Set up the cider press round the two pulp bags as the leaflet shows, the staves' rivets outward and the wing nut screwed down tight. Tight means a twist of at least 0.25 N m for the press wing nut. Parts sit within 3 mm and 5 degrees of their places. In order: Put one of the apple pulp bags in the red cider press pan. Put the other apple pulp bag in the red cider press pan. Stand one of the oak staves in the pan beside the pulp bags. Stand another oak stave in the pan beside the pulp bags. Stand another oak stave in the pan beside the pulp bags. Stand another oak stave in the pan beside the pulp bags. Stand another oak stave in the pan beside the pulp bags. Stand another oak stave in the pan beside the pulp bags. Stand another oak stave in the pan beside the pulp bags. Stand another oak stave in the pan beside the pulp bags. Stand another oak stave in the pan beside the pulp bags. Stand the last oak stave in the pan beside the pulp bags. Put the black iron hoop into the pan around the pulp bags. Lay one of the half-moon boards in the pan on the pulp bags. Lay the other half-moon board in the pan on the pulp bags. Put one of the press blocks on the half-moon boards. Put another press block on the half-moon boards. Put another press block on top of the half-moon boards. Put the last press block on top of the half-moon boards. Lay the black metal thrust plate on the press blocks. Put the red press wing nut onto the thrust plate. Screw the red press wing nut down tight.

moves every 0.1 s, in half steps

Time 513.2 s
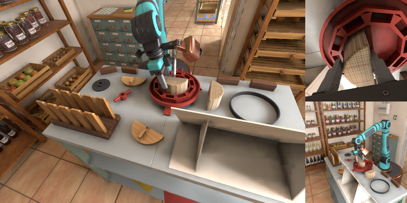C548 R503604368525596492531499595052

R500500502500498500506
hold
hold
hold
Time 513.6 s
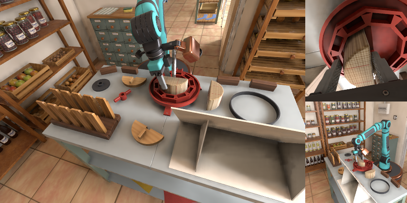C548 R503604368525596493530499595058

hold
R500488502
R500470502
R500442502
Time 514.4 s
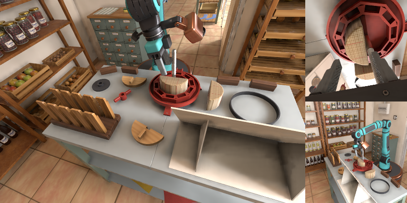C548 R504586368526596493530499595058

R502352502
R514380501500512500500
R534420498500528500500
R558468495500550500500
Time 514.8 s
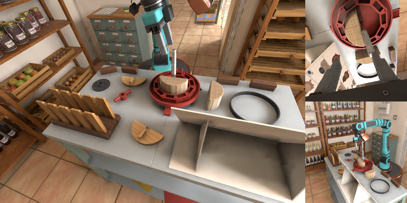C548 R506564367525596490539499592058

R580510491500566500500
R592540491500576500514
R596558490498580502500
R594568492498580500500
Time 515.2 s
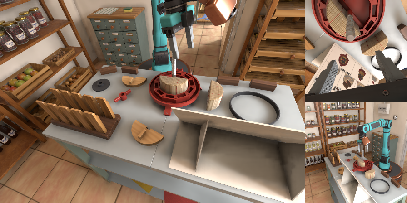C548 R521570365518597481574499567072

R592572493498580500500
R590578495498578500500
R588580493498578500500
R588582495498576500500
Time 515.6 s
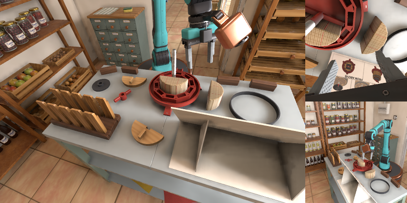C548 R536584364507597475596500527072

R586580495498576500500
R584584497500574500500
R580586495500572500500
R568580498500560500500
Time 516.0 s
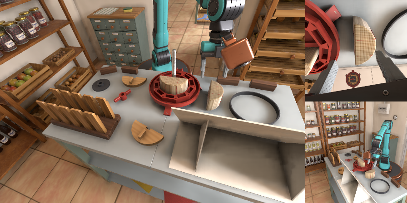C548 R550598363496597475599500484072

R548566499500544500500
R528542500500524500500
R510522501500512500500
hold
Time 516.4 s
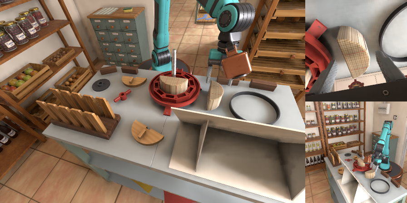C548 R555606363492597476595500468072

hold
hold
hold
hold
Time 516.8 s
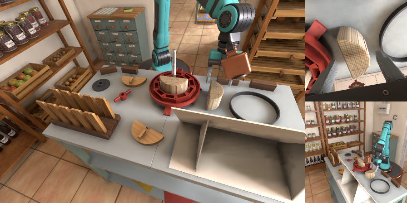C548 R555606363492597476595500468072

hold
R498496502
hold
hold
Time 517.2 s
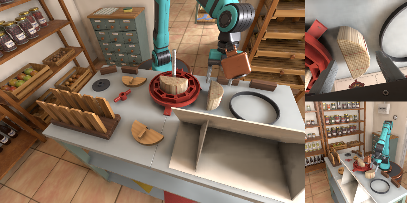C548 R555606363492597476595500468072

R498516502
R498536502
R498548502
R498542502
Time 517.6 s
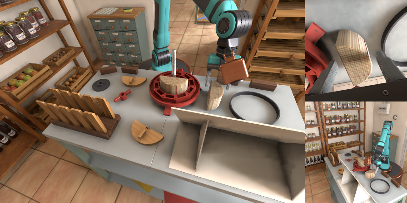C548 R555612363492597476595500468072

R498524502
R498510502498498500460
R500500502498498500460
R498498502500500500460
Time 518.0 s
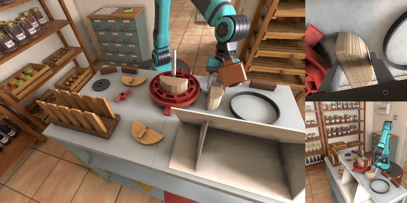C548 R555614363492596475595500469052

R498498502500500500490
R498494502500500500490
R498478502500500500490
R496454506500496500500
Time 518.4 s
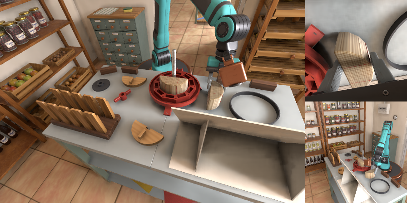C548 R555613363492597476595500469052

R487420525500484500500
R477398547498470500500
R462404576498452498500
R449424591498438498500
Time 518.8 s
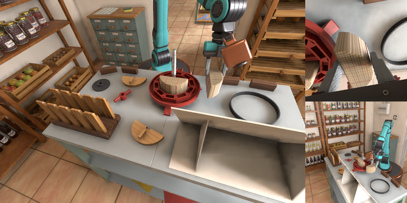C548 R551598371497597474599500487052

R435448594500426500500
R425458585500420500500
R414462569500416500500
R405462556500416500500
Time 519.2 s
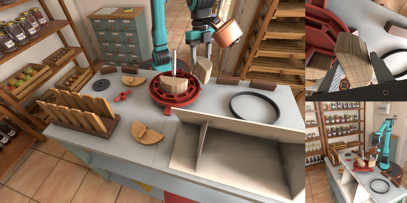C548 R539592385509597475594500534052

R396460542500416500500
R392462530500416500500
R389466521500414500500
R391476513500414500500
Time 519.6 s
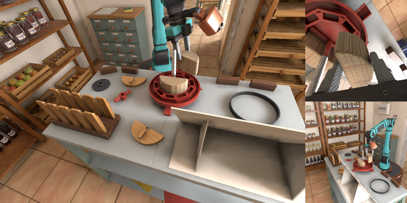C548 R521586390520596482566500575052

R400498500500420500500
R415522489500430500500
R445540479500452502500
R473544476500472502500
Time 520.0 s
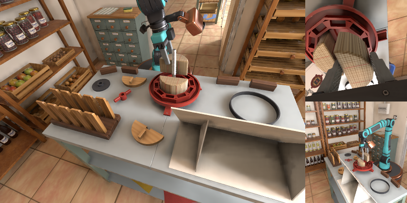C548 R508590388525596491534500594052

R493532482
R502514492500496500500
R502502498
R500496502
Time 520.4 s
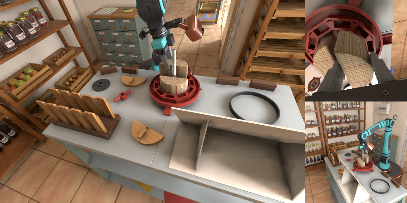C548 R507593386524597492531500595052

hold
R500498500
R504504494498500498500
R507514488
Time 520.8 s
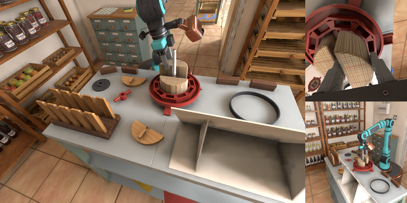C548 R508594385525597492531500595052

R507522488
R506526494
R502530500
R500530502
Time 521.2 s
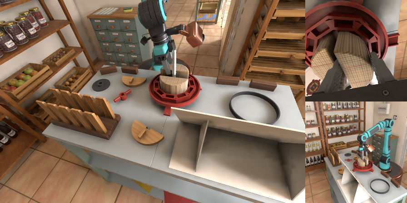C548 R509599384525596491531501595052

R498528502
R500522500
R500512502
hold
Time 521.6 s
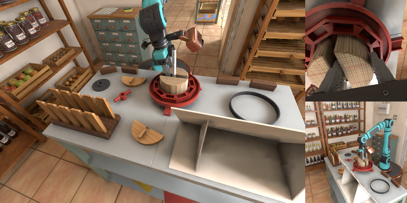C548 R508604384525596491531501595052

hold
hold
hold
hold
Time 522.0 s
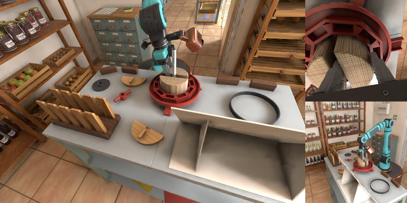C548 R508604384525596491531501595052

R500496502
R502496502
hold
hold
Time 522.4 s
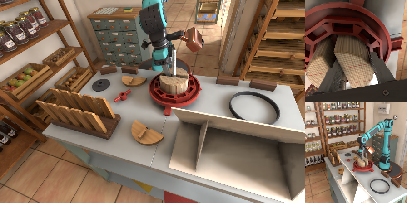C548 R509604384525596491531501595052

hold
hold
R500498502500498500515
R500498502500498500506
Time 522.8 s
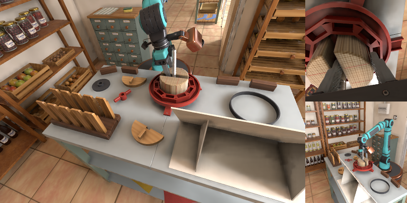C548 R509604384525596491530501595059

hold
hold
R500488502
R500472502
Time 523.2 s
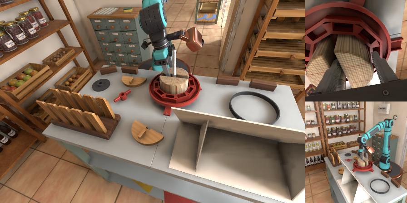C548 R509603384525596492530501595058

R498444500
R494416496
R475396483500502502500
R446390467500502506500
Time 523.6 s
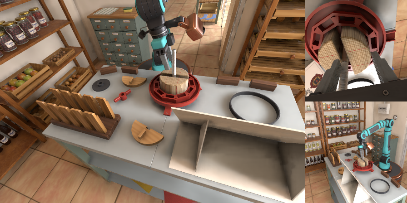C548 R507589383525597491530501595058

R415404445503500510500
R390430428505500512500
R373458419505500514470
R367482414505500516500
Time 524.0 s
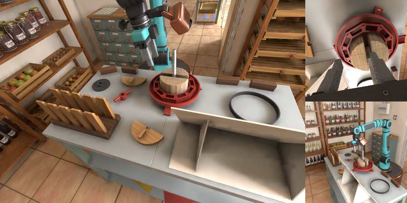C548 R489578371518598494530501595041

R365496414505500516500
R365508412505500516500
R365514414505500516500
R365520414505500516500
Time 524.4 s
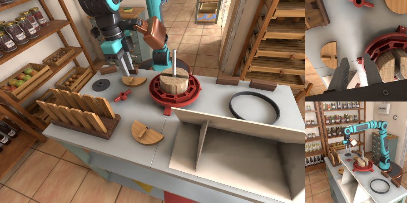C548 R466579356510599497530500595028

R367524416505500516500
R371530418505502516500
R390532428505502514500
R421534449503500510500
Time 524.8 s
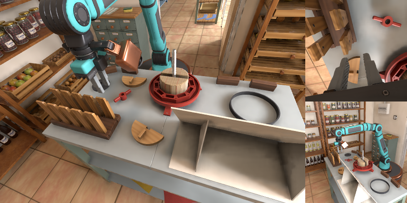C548 R445584342503600500531499595028

R454526471500500508500
R479516489
hold
hold
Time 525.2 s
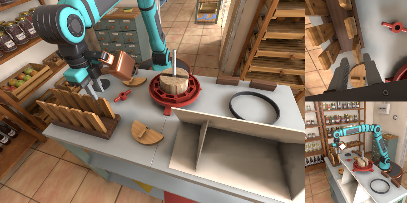C548 R441587339500600500531500595028

R502498502500500500500
hold
R502502502
R502512502500498500500
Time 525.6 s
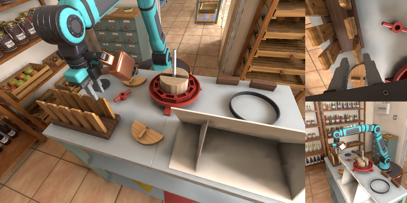C548 R441588339500600500531500595028

R502524502
R502534502
R502534502
R502530502
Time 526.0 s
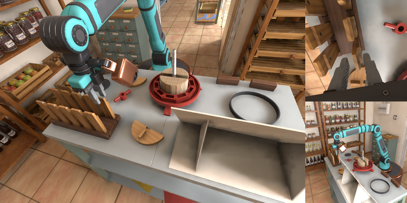C548 R441593339500600500530500595028

R502520502
hold
R502500502500500500472
hold
